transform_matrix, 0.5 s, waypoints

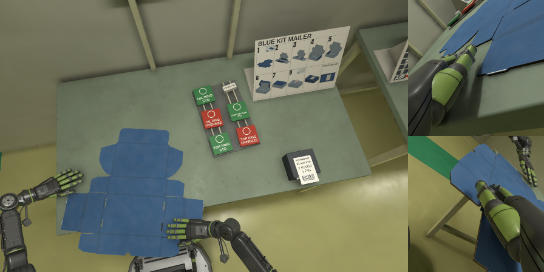R 242 -200 772, 7 27 -96, 17 94 28, 27, tips 55 104 74, 27 143 97, 5 148 108, -18 145 97, -40 123 85. L 542 303 764, 12 -36 -93, -29 88 -38, 27, tips 55 -104 75, 26 -138 103, 4 -153 102, -18 -145 98, -40 -123 85. Base. Camera 252 -264 1945, 33 -7 -94, -21 -98 0
right matrix: -0.983 0.173 0.067 0.242 0.185 0.945 0.270 -0.200 -0.016 0.278 -0.961 0.772; gripper: 0.027; thumb: 0.055 0.104 0.074; index: 0.027 0.143 0.097; middle: 0.005 0.148 0.108; ring: -0.018 0.145 0.097; little: -0.040 0.123 0.085
left matrix: -0.951 -0.285 0.121 0.542 -0.310 0.881 -0.358 0.303 -0.004 -0.378 -0.926 0.764; gripper: 0.027; thumb: 0.055 -0.104 0.075; index: 0.026 -0.138 0.103; middle: 0.004 -0.153 0.102; ring: -0.018 -0.145 0.098; little: -0.040 -0.123 0.085
base: 0.000 0.000 0.000

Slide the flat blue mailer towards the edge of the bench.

right matrix: -0.941 0.085 0.327 0.253 0.177 0.949 0.261 -0.200 -0.288 0.304 -0.908 0.739; gripper: 0.031; middle: 0.004 0.156 0.098; ring: -0.017 0.144 0.098
left matrix: -0.948 -0.292 0.125 0.547 -0.318 0.877 -0.361 0.304 -0.004 -0.382 -0.924 0.760; gripper: 0.028; thumb: 0.054 -0.105 0.075; index: 0.027 -0.144 0.097; middle: 0.004 -0.153 0.101; ring: -0.018 -0.144 0.098
